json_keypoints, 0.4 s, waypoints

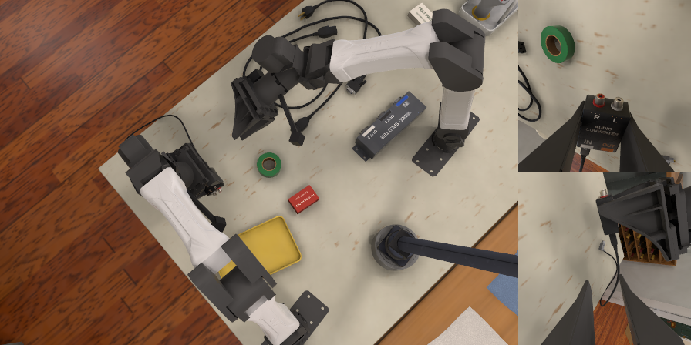R 412 47 145, 33 79 -51, 15 49 86, 30. L 395 168 99, 2 -48 -88, 26 85 -46, 39. Camera 118 254 1070, 22 -17 -96, -76 -65 -5
{"right": {"points": [372.3, -47.7, 206.5, 408.6, 35.3, 124.0, 415.9, 59.7, 166.6]}, "left": {"points": [393.3, 225.2, 204.6, 403.0, 193.2, 85.5, 387.3, 142.8, 112.6]}}

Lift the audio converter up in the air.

{"right": {"points": [388.9, -3.1, 191.9, 424.9, 81.1, 110.5, 428.2, 106.3, 153.1]}, "left": {"points": [388.0, 223.7, 206.2, 396.4, 185.7, 89.4, 383.4, 139.9, 116.2]}}
